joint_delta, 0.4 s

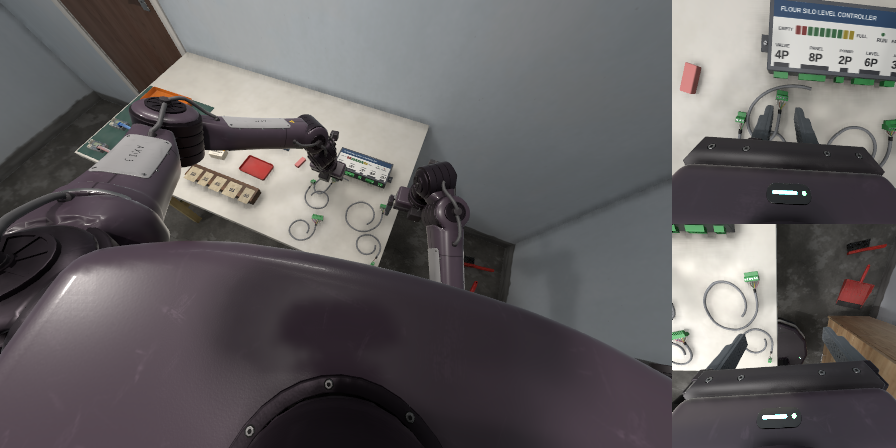R joints -1 -2 -12 109 -16 -105 31, 436 -127 149, 7 -2 -100, -7 -100 1, 110. L joints 70 28 -104 72 -45 -20 119, 583 139 63, 32 -6 -94, -18 -98 0, 30. Torso joints 845. Camera 113 15 752, 38 9 -92, 23 -97 0

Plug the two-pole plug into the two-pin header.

R426554600574513596490500 L499421528532326512610490
